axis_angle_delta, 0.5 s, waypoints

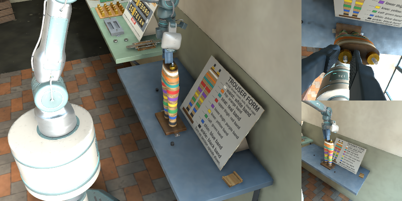R 514 -41 326, -3 -12 -99, -23 -97 12, 25. Base. Camera -8 -1138 1041, 29 74 -60, 92 -39 -4

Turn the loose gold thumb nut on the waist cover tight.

position: -0.8 0.7 0.0; rotation: 0.00 0.00 -1.00 48.6; gripper: 1.5
base: 0.0 -0.1 0.0
